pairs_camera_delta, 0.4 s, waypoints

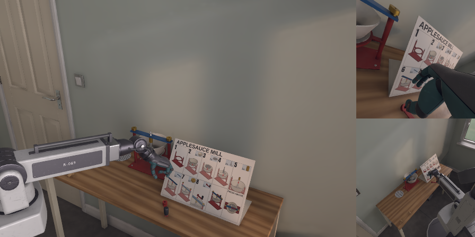R -81 276 1451, -1 91 41, 94 -13 32, 42, tips 15 19 122, 23 76 123, 6 76 123, -9 31 78, -18 32 70. Base. Camera 995, 1 -91 -41

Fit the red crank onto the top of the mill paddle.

position x=+19 y=+98 z=+0 rotation rx=+0.1 ry=-7.9 rz=-3.4 grip=-1 thumb thumb_x=+0 thumb_y=+1 thumb_z=+0 index index_x=+0 index_y=+0 index_z=+0 middle middle_x=+0 middle_y=+0 middle_z=+0 ring ring_x=+0 ring_y=+0 ring_z=-1 little little_x=+1 little_y=+1 little_z=+0 | base forward=+0 left=+0 turn_left=+0.0
